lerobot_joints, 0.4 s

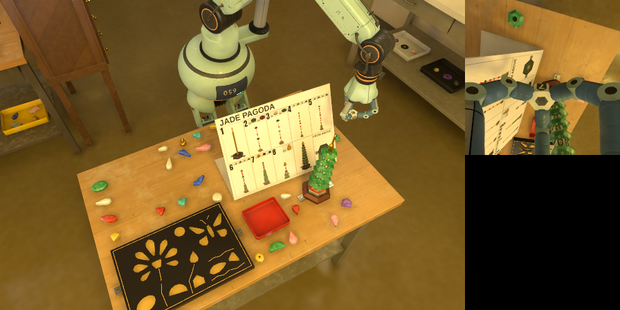R joints -21 31 83 -4 58 39, 521 201 243, 2 0 -100, 96 -28 2, 21, tips 0 -20 132, 16 9 132, -15 8 132. Torso joints 270. Base. Camera 1027 -472 1029, -55 26 -79, 45 89 -2
{"j1.pos": -20.9, "j2.pos": 31.2, "j3.pos": 82.7, "j4.pos": -3.6, "j5.pos": 57.5, "j6.pos": 38.6, "grip.pos": 15, "thumb_x.pos": 0.0, "thumb_y.pos": -20.2, "thumb_z.pos": 131.9, "index_x.pos": 16.0, "index_y.pos": 8.9, "index_z.pos": 131.6, "middle_x.pos": -15.5, "middle_y.pos": 8.4, "middle_z.pos": 131.6, "t1.pos": 270.4, "forward.pos": 0.0, "left.pos": 0.0, "turn_left.pos": 0.0}

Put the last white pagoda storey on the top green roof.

{"j1.pos": -11.3, "j2.pos": 28.3, "j3.pos": 75.1, "j4.pos": -1.5, "j5.pos": 67.9, "j6.pos": 56.3, "grip.pos": 5, "thumb_x.pos": 0.0, "thumb_y.pos": -16.8, "thumb_z.pos": 130.0, "index_x.pos": 10.1, "index_y.pos": 6.3, "index_z.pos": 128.1, "middle_x.pos": -8.9, "middle_y.pos": 4.7, "middle_z.pos": 128.2, "t1.pos": 270.4, "forward.pos": -0.2, "left.pos": -0.1, "turn_left.pos": 0.0}
